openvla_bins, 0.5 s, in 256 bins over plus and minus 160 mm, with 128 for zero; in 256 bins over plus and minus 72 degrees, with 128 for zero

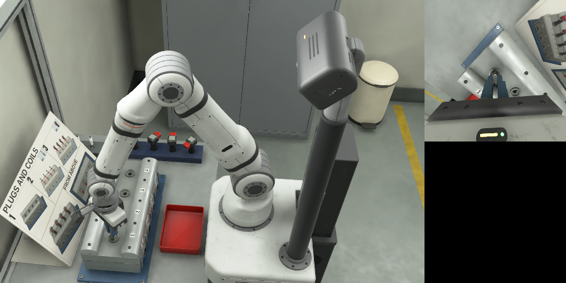R -295 261 1398, -3 70 72, -72 -51 47, 9. Base. Camera 1341, 2 -70 -71

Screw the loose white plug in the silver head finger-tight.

130 127 127 128 130 129 55 128 128 128
